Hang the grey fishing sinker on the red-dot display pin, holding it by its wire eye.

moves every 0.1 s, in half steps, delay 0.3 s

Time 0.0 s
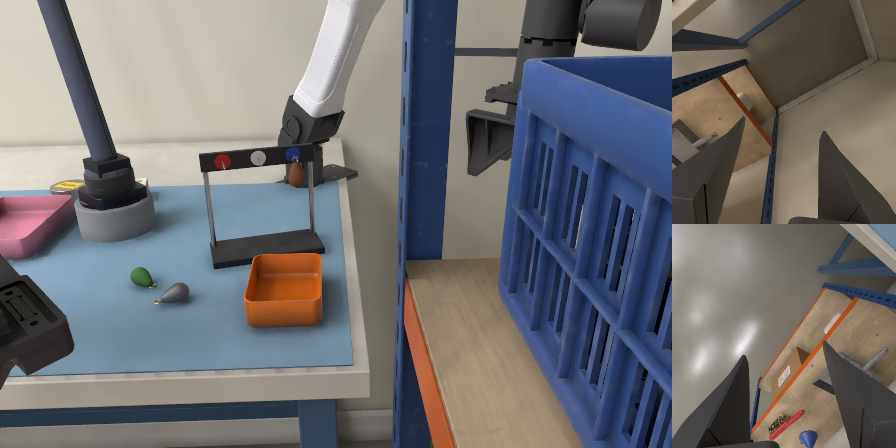C524 R445551306499600502569499572075 L546553412498600500569501573075

hold
L494496498499506497500
L484492491498514495500
L461490484496528494500
L431492474496544494500
L401492462494562493500
L379494453494576493500
L365500450494584493500
L361506450494590493460
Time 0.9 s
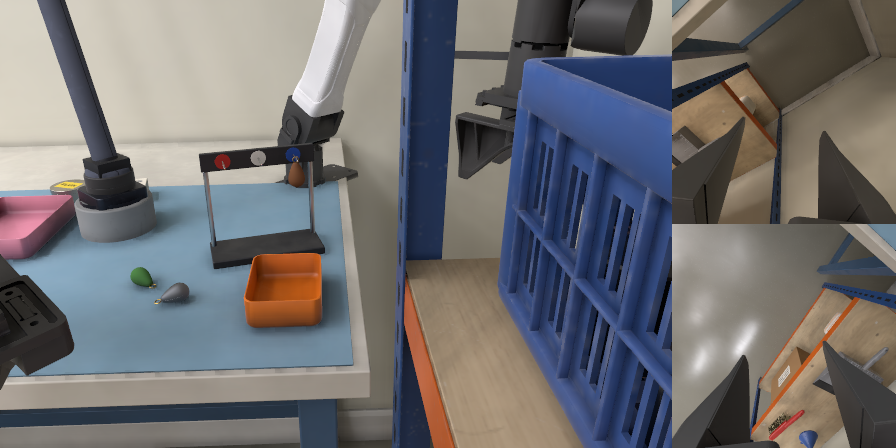C524 R445551306499600502569499572075 L542553411498600500574501567075

L360512445496590494460
L365518439498590495460
L367518440500590496474
L367516450503590497500
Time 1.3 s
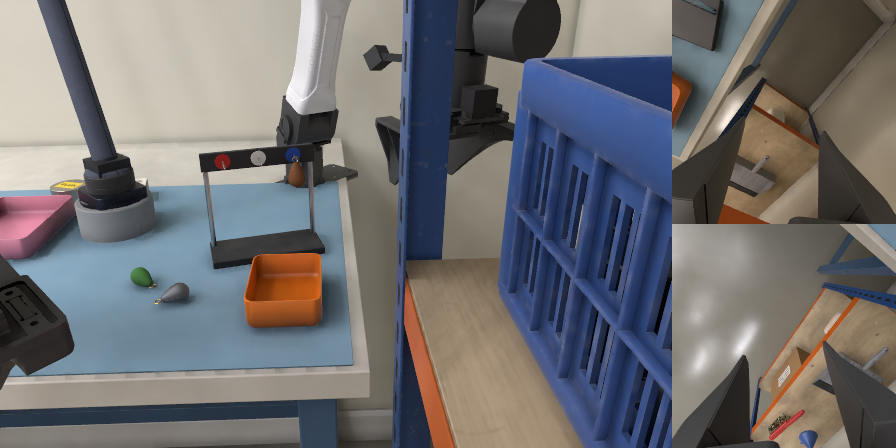C524 R445551306499600502569499572075 L521554403499600500594501534071

L367518457507590499500
L364518451506590496500
L365514445503590497500
L364510443502590496500
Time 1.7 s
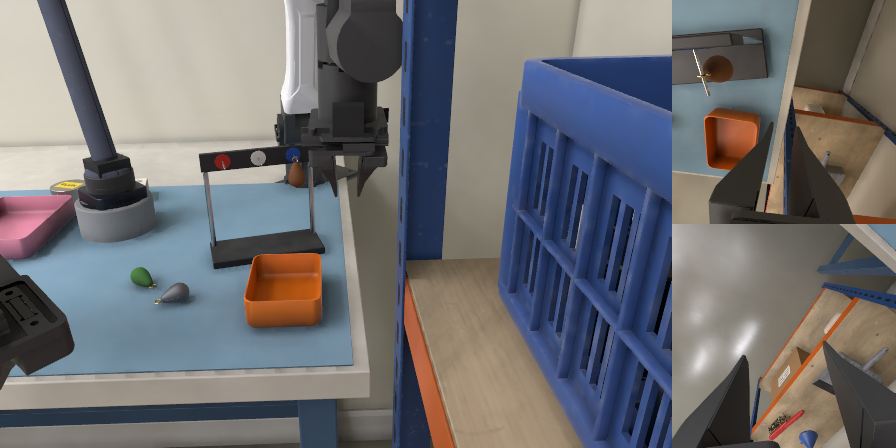C524 R445551306499600502569499572075 L499555395499600499599501489022

L367510444502588496500
L376510450502584496500
L390514457504576495500
L407520464504568495500
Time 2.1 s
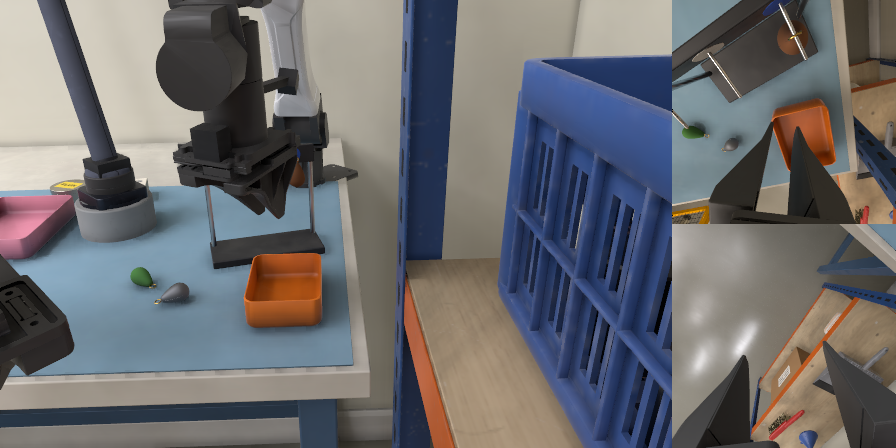C524 R445551306499600502569499572075 L477558387499600501585501448022

L431534474505556493500
L453552483505542493500
L474558489505530493500
L487554488
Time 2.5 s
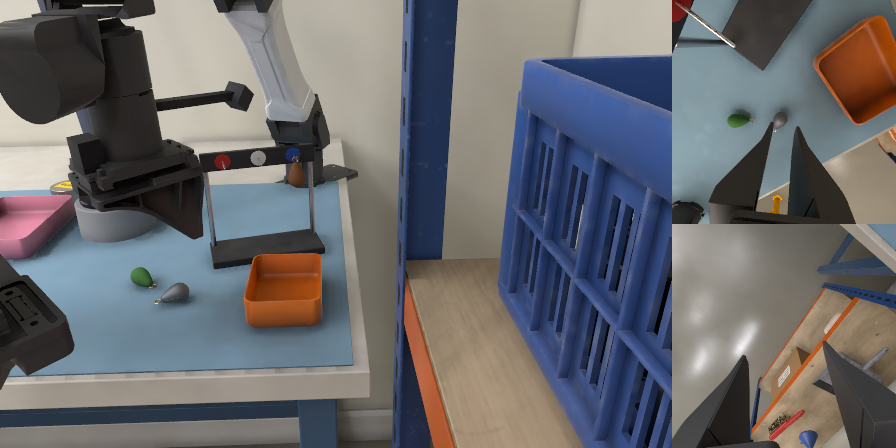C524 R445551306499600502569499572075 L457559379499600499560500420022

L496544490
L500534494
hold
L501522498502504496500
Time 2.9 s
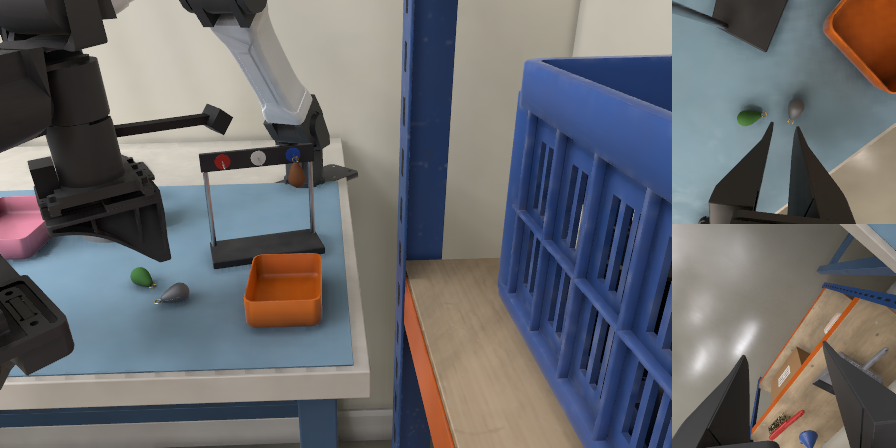C524 R445551306499600502569499572075 L450564377500600501546501411022

hold
L501526498502504496500
L497536490502506496500
L493548484500508496500
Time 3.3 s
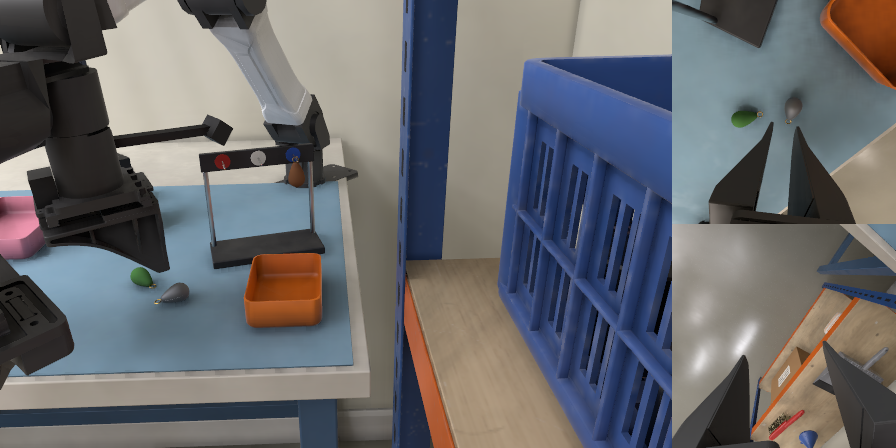C524 R445551306499600502569499572075 L450566376500600500544500410022

L490558481500510494500
L490560481500510494500
L490554483
L493540486500508496500
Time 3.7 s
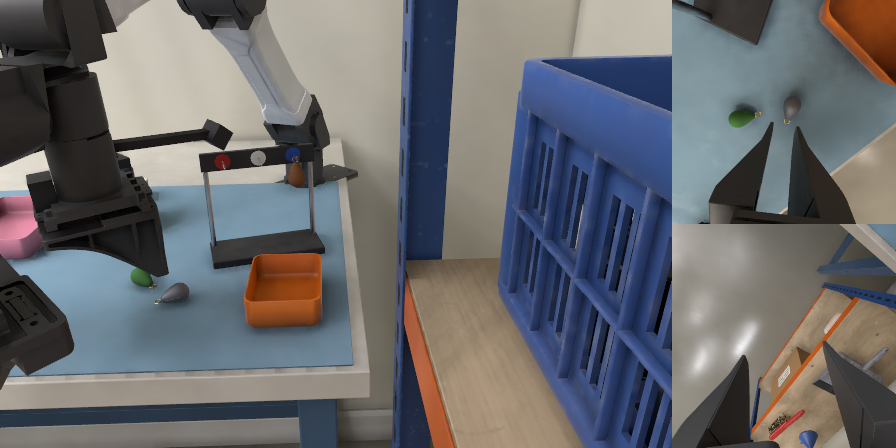C524 R445551306499600502569499572075 L450567375500600499543499410022

hold
hold
hold
hold
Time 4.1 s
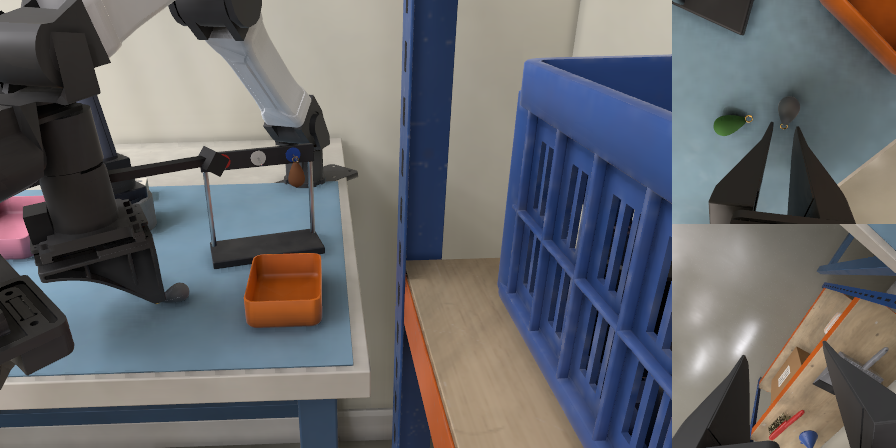C524 R445551306499600502569499572075 L448574373501600500541500409022

L499514497
L497518501503504499500
L496522505506504500500
L495524507
L495526507508504501500
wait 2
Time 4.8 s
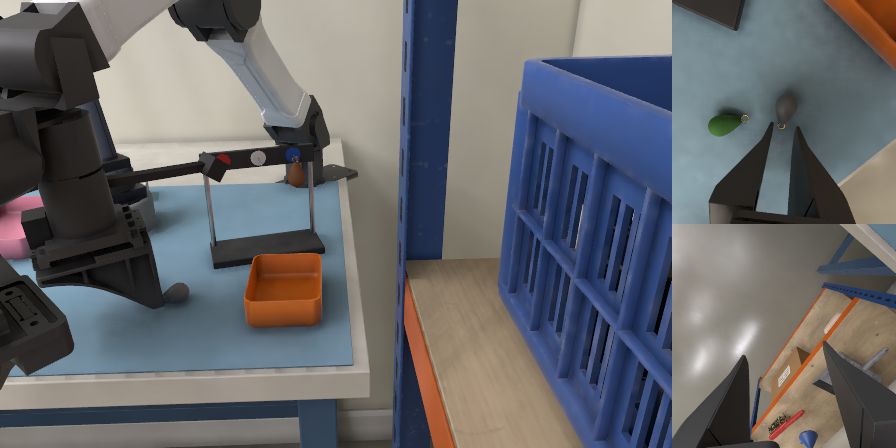C524 R445551306499600502569499572075 L448574373501600499540499408022

hold
L496516505504502502489
hold
hold
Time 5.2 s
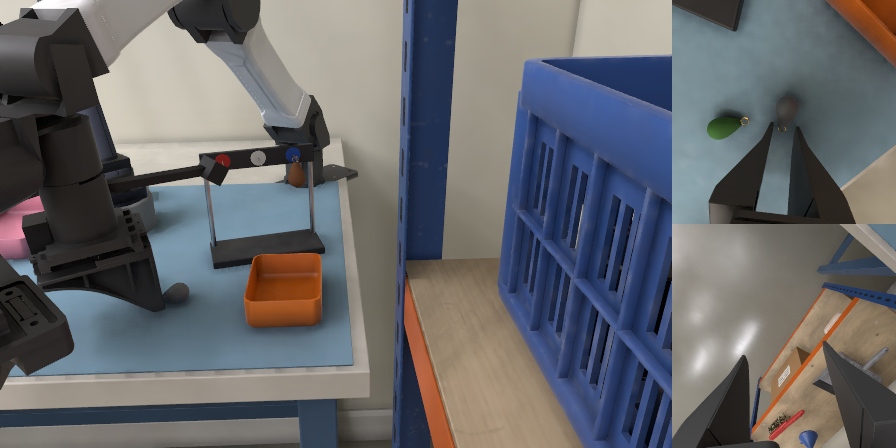C524 R445551306499600502569499572075 L448575373501600501539500408022

hold
hold
hold
L495514507504496500500
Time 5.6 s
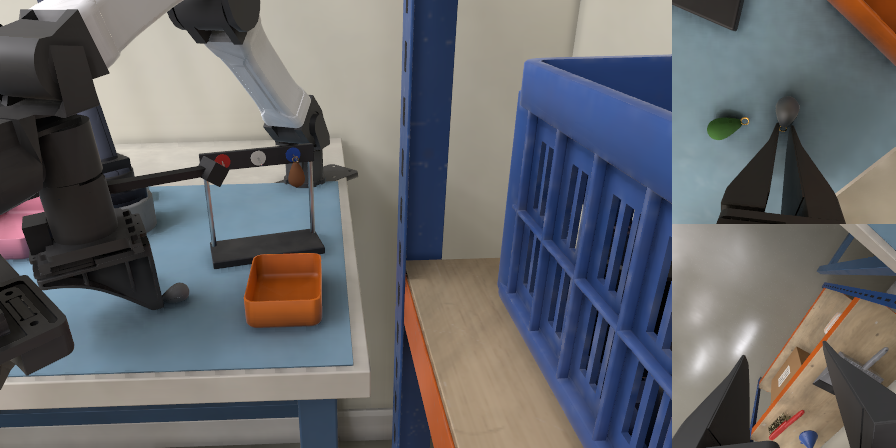C524 R445551306499600502569499572075 L448576373500600500539500408011

L494514509504492500500
hold
hold
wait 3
L496514505504498500503
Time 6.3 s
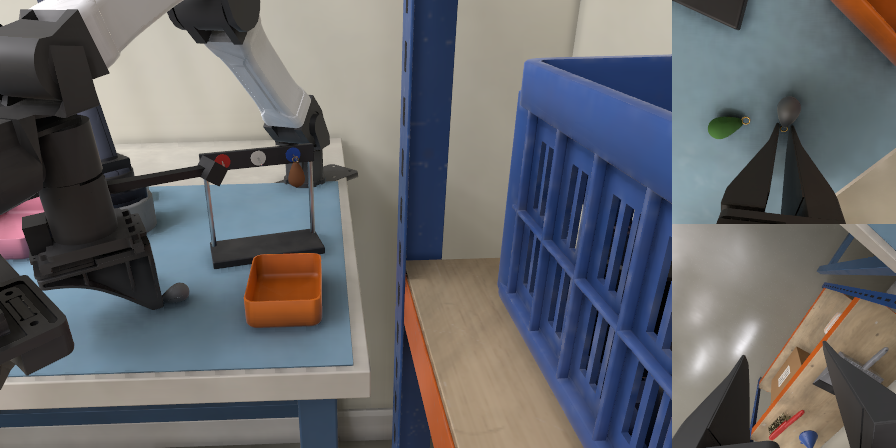C524 R445551306499600502569499572075 L448576373501600501541500409011

hold
L496514505504498502496
hold
hold
hold
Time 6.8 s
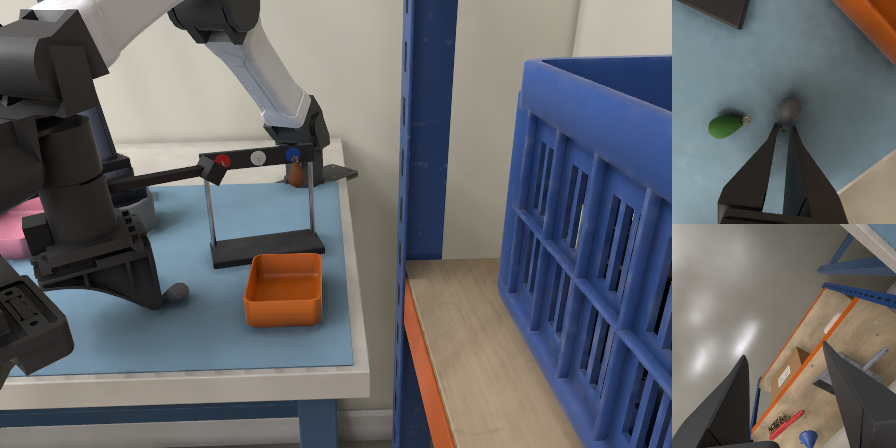C524 R445551306499600502569499572075 L448576373501600501542500409014

hold
L496514505504498500504
hold
L496514505504498500497
hold
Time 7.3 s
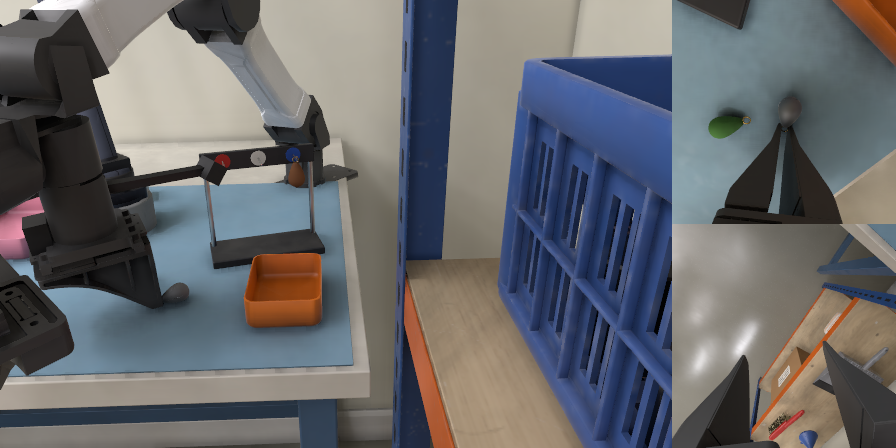C524 R445551306499600502569499572075 L448576373500600501542500409009

hold
hold
hold
hold
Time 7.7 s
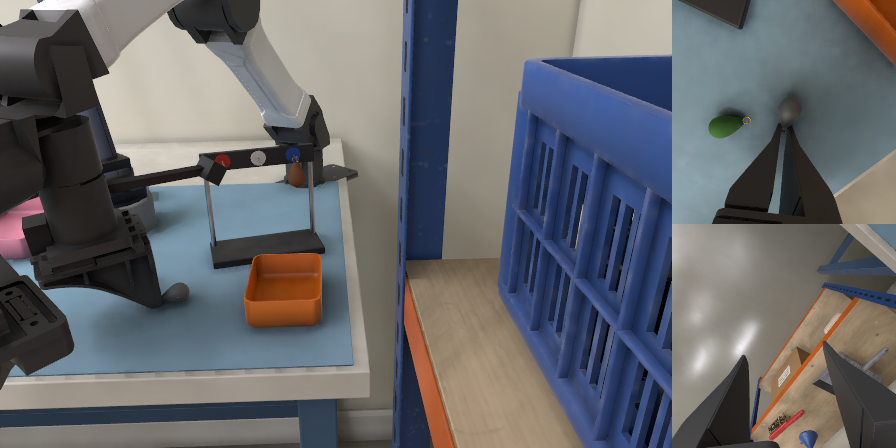C524 R445551306499600502569499572075 L448576373501600501542500409008

L496514505504500502504
hold
hold
L496514505504500500497
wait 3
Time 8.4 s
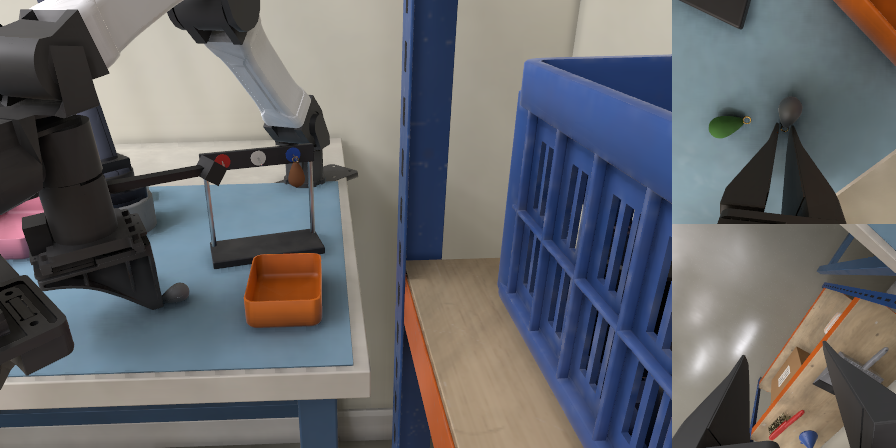C524 R445551306499600502569499572075 L448576373500600501542500409012

hold
L495502502501500503500
L496488500499500502500
L496468500497500503500
L496448500496500505500
L495436502
L495428502496500505495
L493432501
L493442501
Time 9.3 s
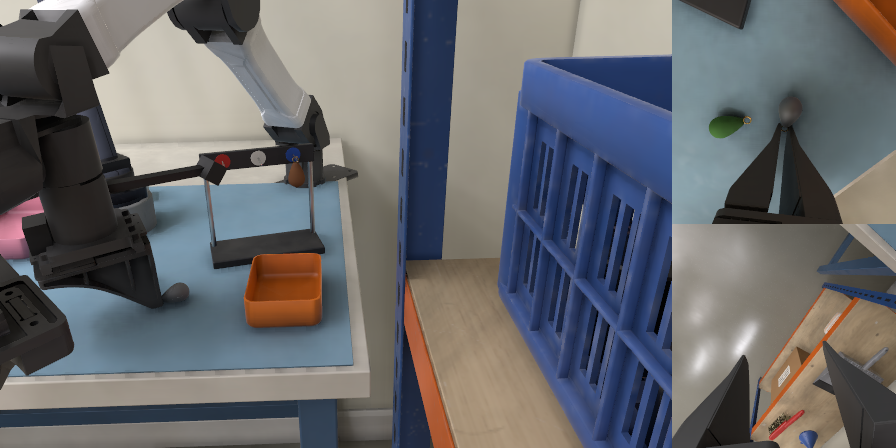C524 R445551306499600502569499572075 L448575374501600501542501409008

hold
hold
hold
hold
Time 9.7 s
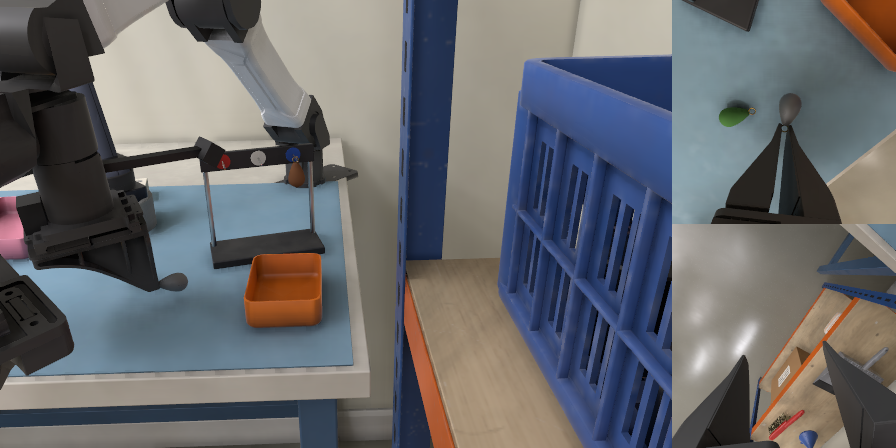C524 R445551306499600502569499572075 L448570373500600500542500409007

L494502500498500504500
L493530501502500501500
L493542501
L495546502
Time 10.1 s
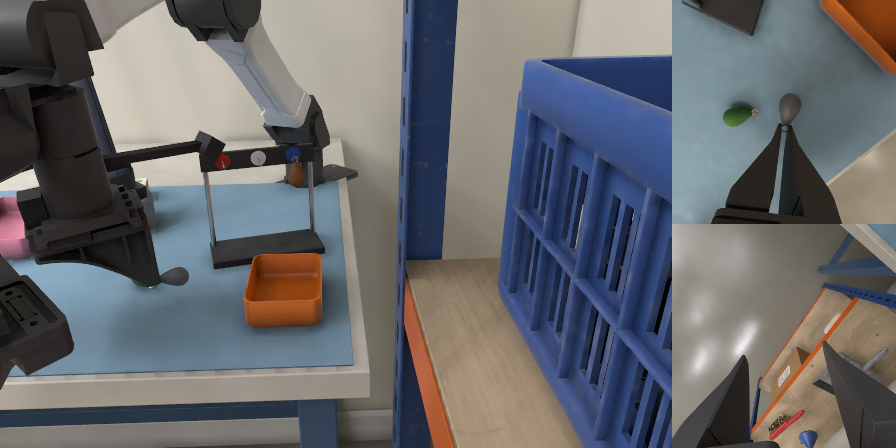C524 R445551306499600502569499572075 L448569374501600502542501409007

L496542505
hold
L497526503
L496522505504500500510
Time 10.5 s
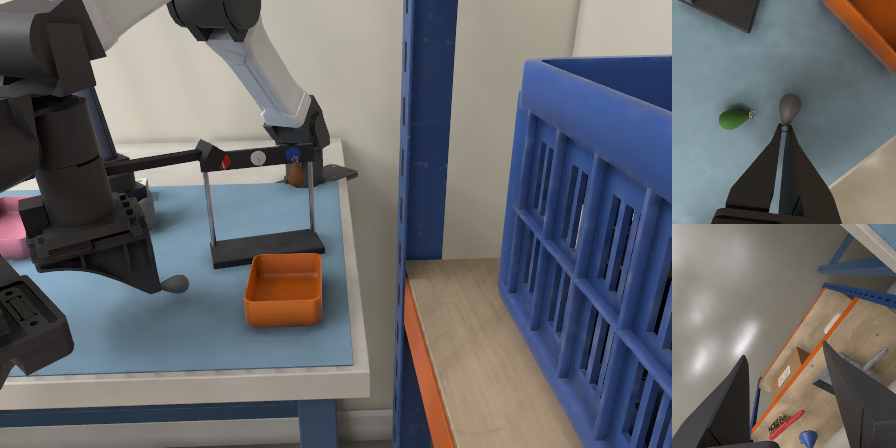C524 R445551306499600502569499572075 L448572374500600501542501409007

hold
hold
hold
hold
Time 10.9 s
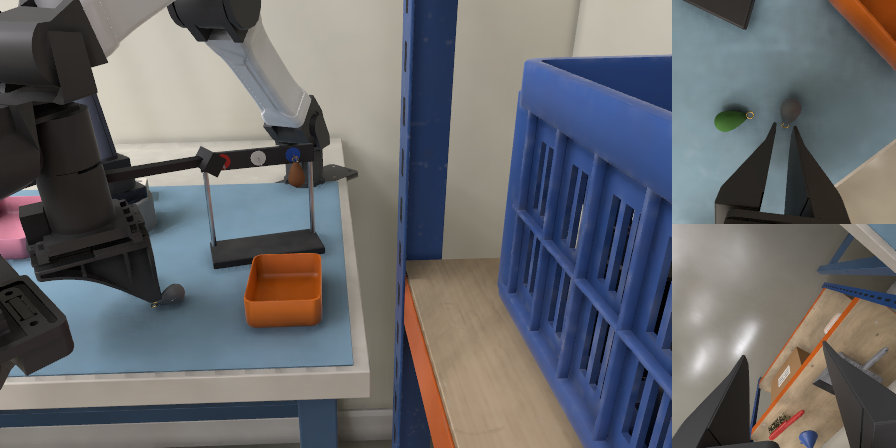C524 R445551306499600502569499572075 L448573373500600500542500409017

L499520508505500498492
hold
hold
hold
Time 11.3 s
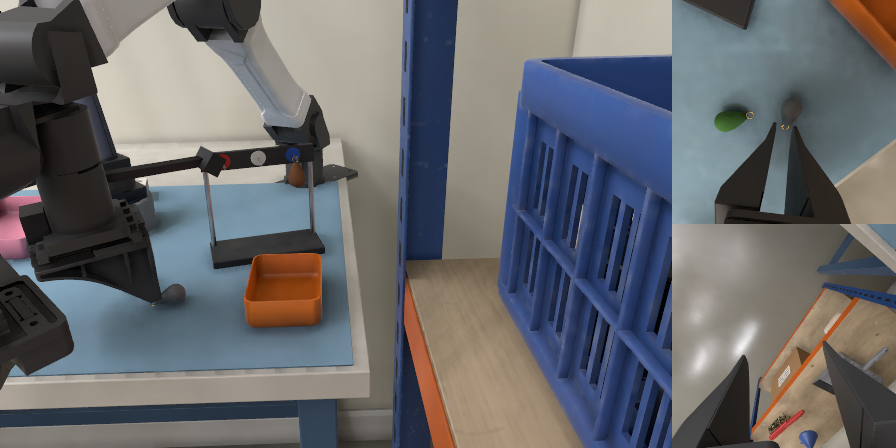C524 R445551306499600502569499572075 L448573373500600500542500409017

hold
hold
hold
L496516505504502502505
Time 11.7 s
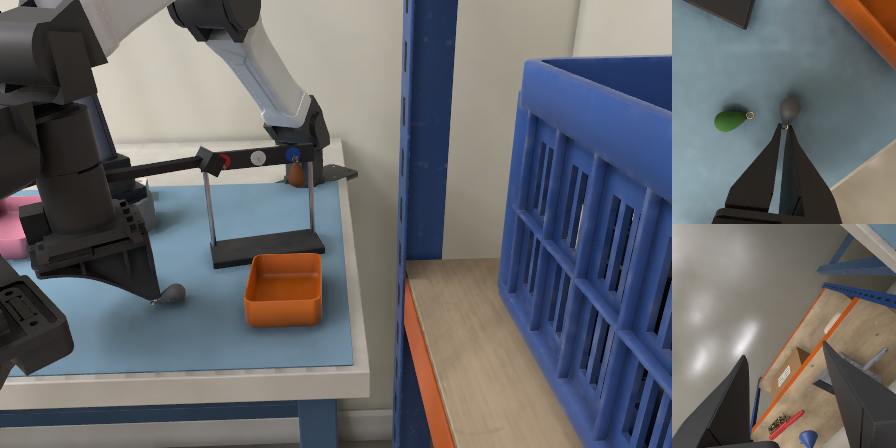C524 R445551306499600502569499572075 L448573373500600500542500409007

L495512502501504503500
L494516500501506503500
L493520501500506504500
L493520501
L493520501
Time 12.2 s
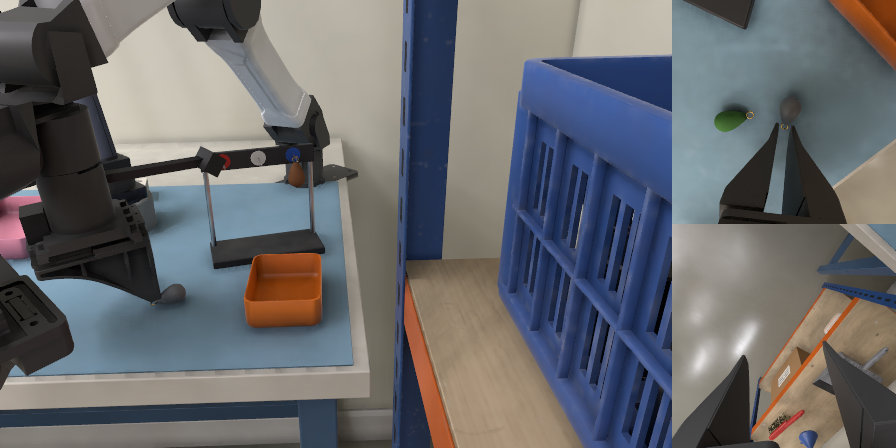C524 R445551306499600502569499572075 L447573373500600500542500409012

hold
hold
L495508502501504503500
L495508502
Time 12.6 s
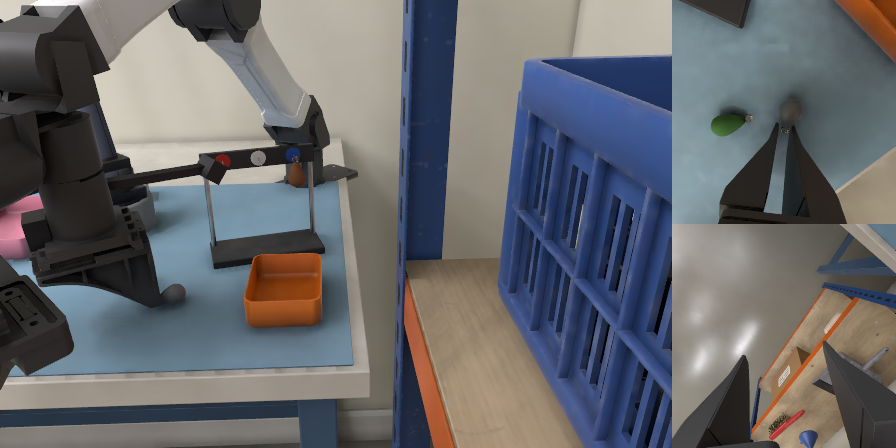C524 R445551306499600502569499572075 L447575373499600500541500409012

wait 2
L494510504
L494510504501500503500
hold
L494510504501500503497
hold
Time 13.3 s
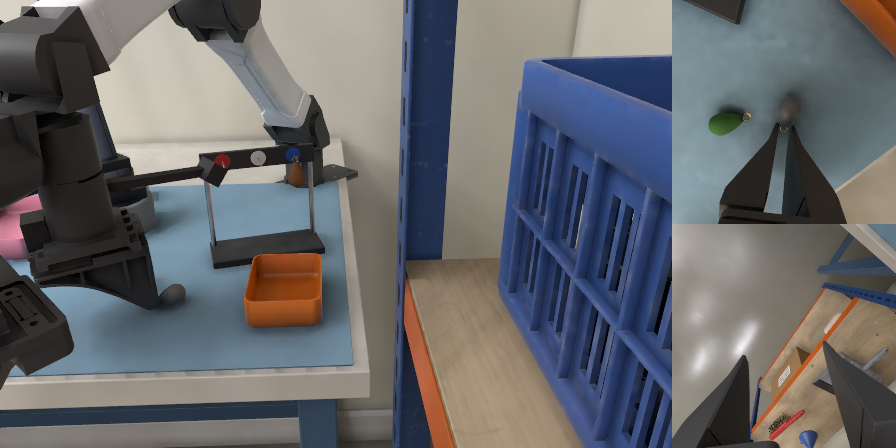C524 R445551306499600502569499572075 L447575373498600499540500409012

hold
hold
hold
hold
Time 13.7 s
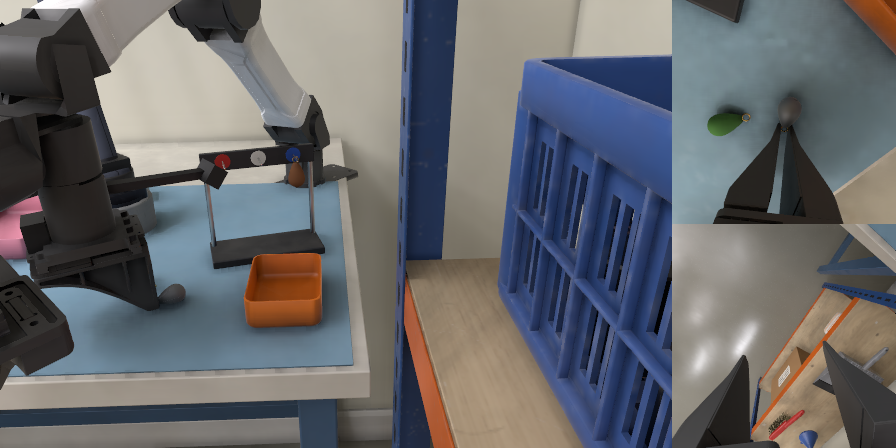C524 R445551306499600502569499572075 L447576373498600499540500409008

L496504505502498501503
L496502505502496501504
L496502505502496501504
L497502503500496500497
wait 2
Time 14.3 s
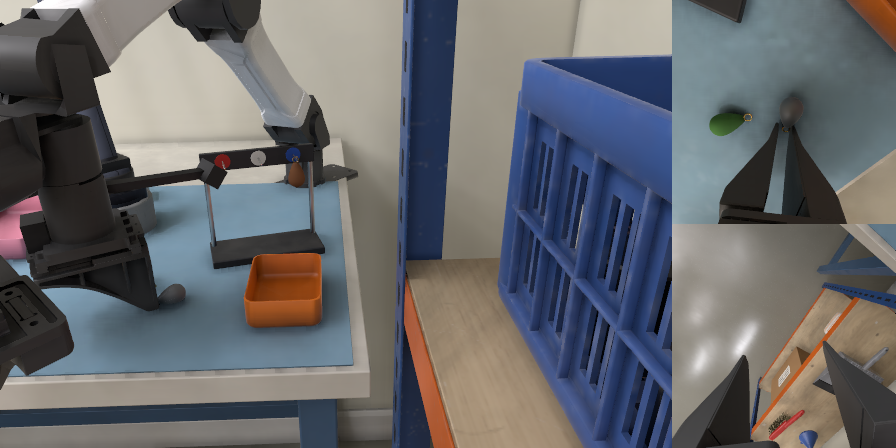C524 R445551306499600502569499572075 L447576373498600499541500409012

hold
hold
hold
L497494497499502502503
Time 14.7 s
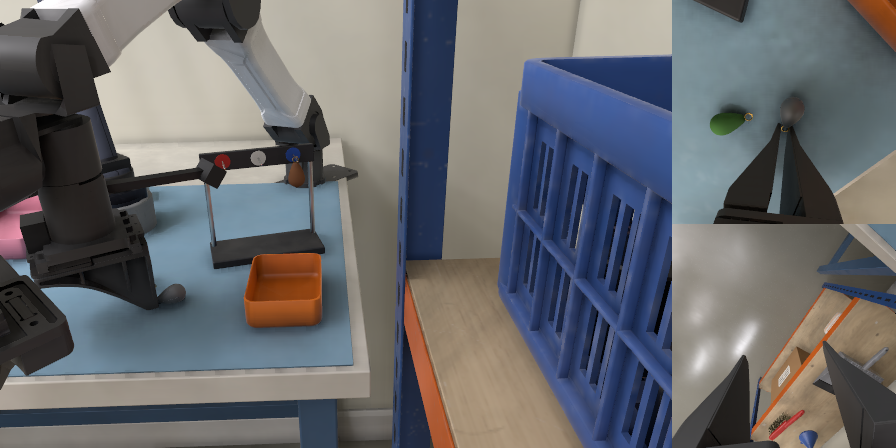C524 R445551306499600502569499572075 L447576373498600499542500409008

L498488495499506502500
L498488495497508501500
hold
L496488494497506501500
hold
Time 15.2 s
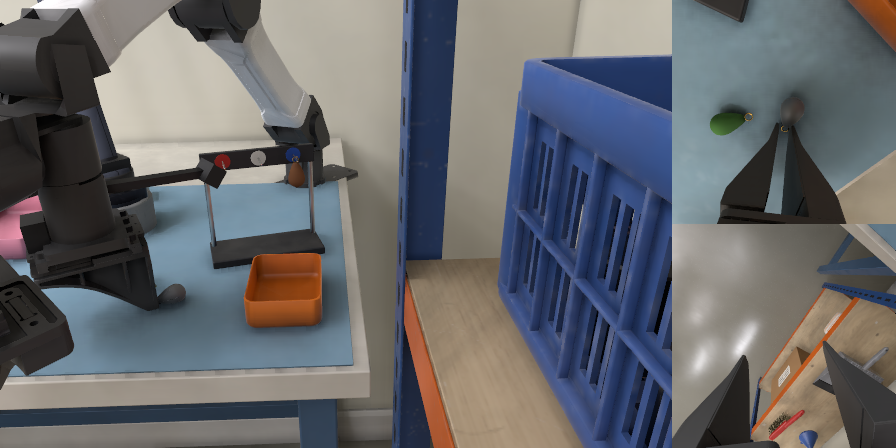C524 R445551306499600502569499572075 L447576373498600500541500409011

L496488494497502501503
hold
L496488494497502501496
hold
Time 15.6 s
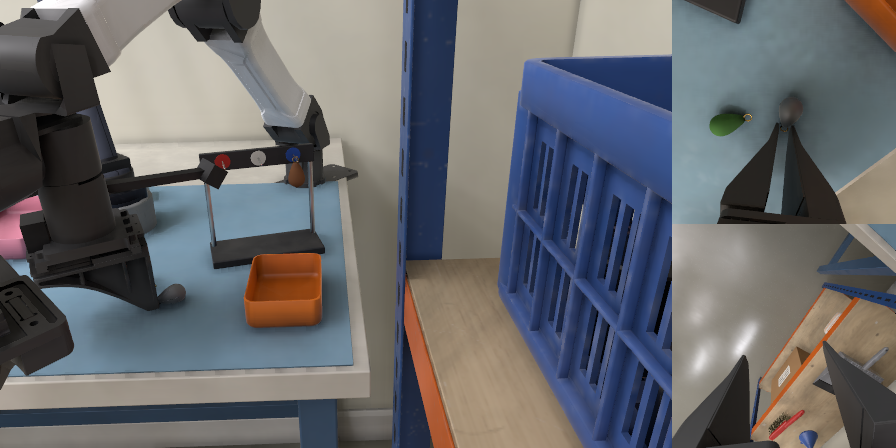C524 R445551306499600502569499572075 L447575373498600500540501408011

hold
hold
hold
L497492497499504502503
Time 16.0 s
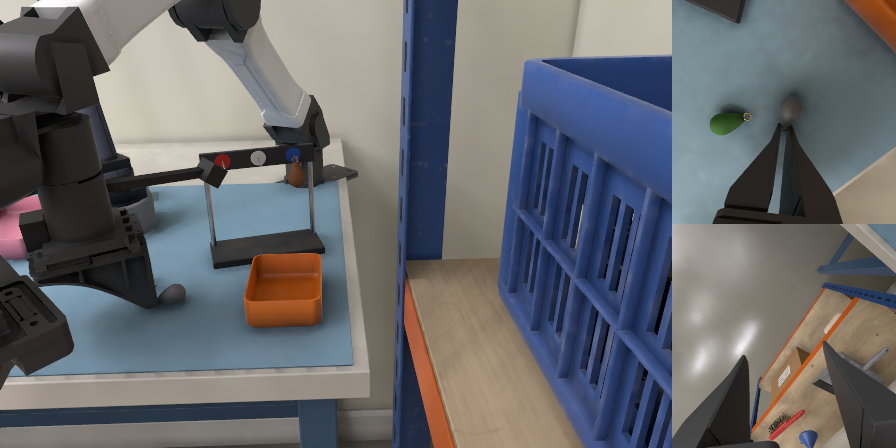C524 R445551306499600502569499572075 L447575373498600500540500408008

hold
L499492497
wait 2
L497496501500504500500
L498498504
L500498504500504500503
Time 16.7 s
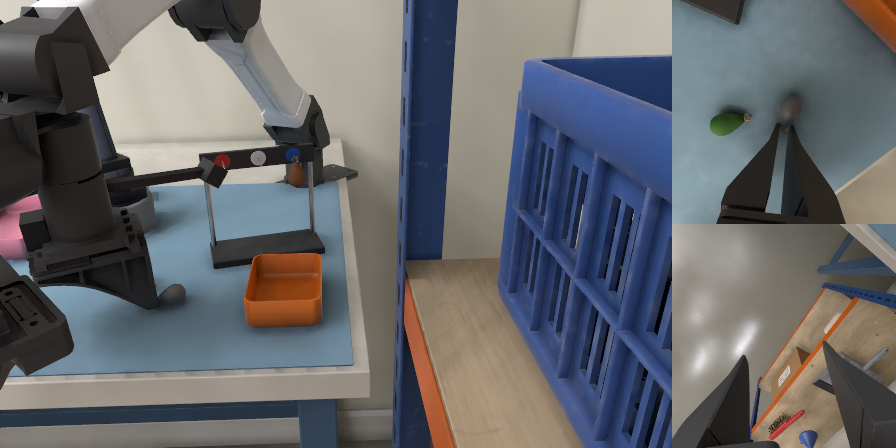C524 R445551306499600502569499572075 L447575373498600500539501408011

hold
L500498504502502501497
hold
L501496503500502500500
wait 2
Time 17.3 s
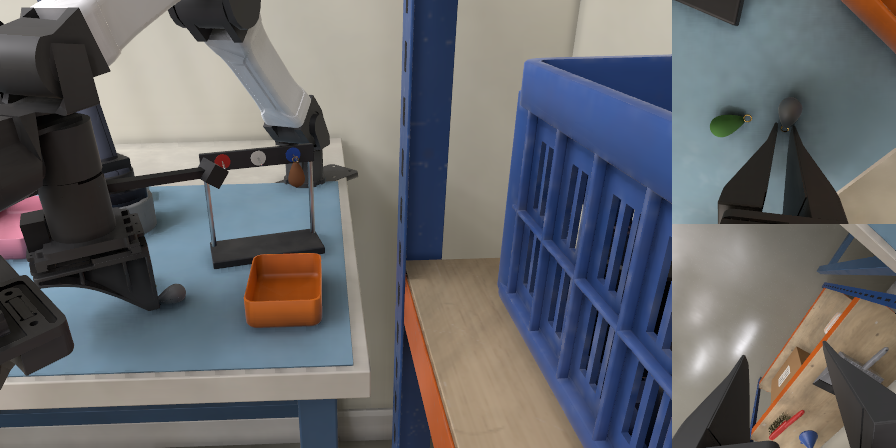C524 R445551306499600502569499572075 L447575373498600500538501408009

hold
L499496502500502500505
hold
hold
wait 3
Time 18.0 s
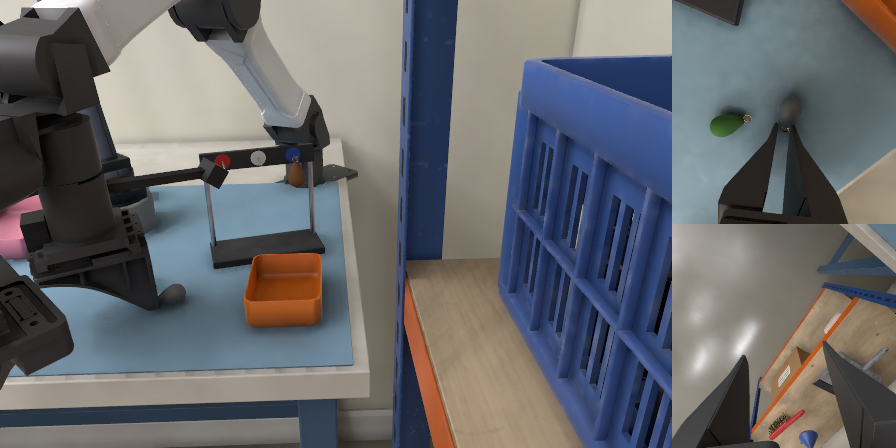C524 R445551306499600502569499572075 L447575373498600500538501408013

L499496502500502500495
hold
hold
hold
hold
hold
L499496502500502500506
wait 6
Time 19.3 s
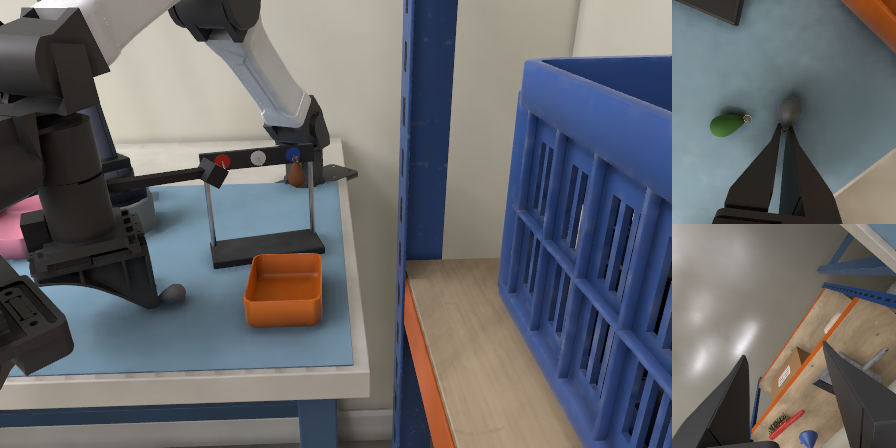C524 R445551306499600502569499572075 L447575373498600500538501408008

hold
hold
hold
L499496502500502500496
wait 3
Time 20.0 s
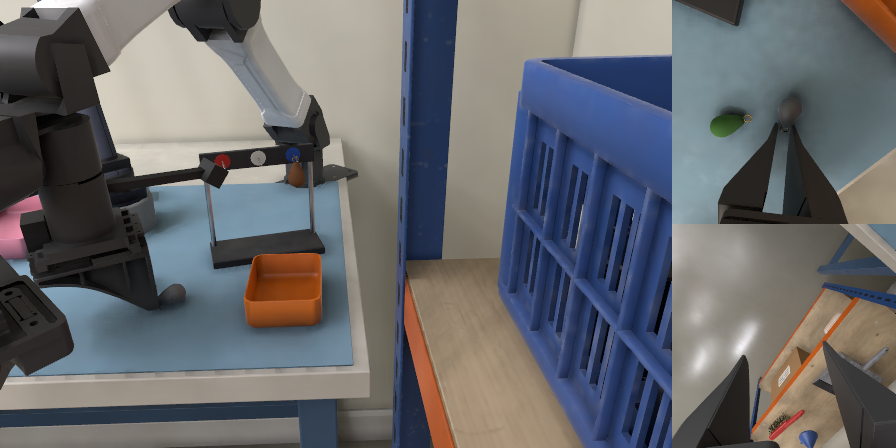C524 R445551306499600502569499572075 L447575373498600500538501408014

hold
hold
L499496502500502500515
hold
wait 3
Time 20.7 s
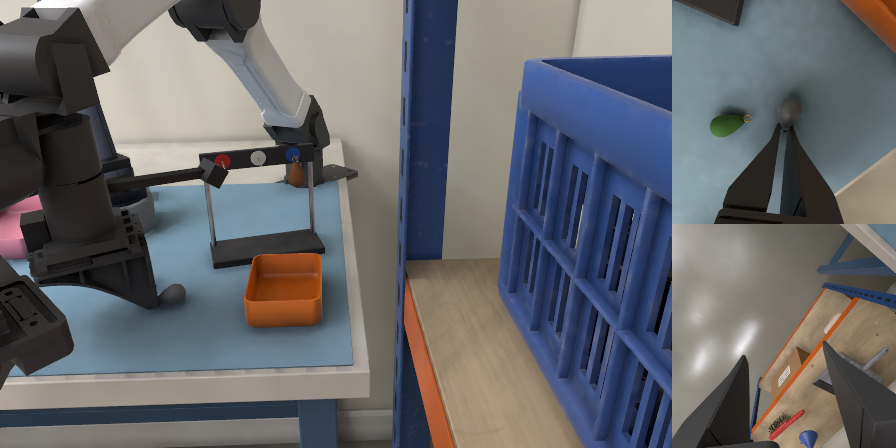C524 R445551306499600502569499572075 L447575373498600500538501408018

hold
L499496502500502500485
hold
hold
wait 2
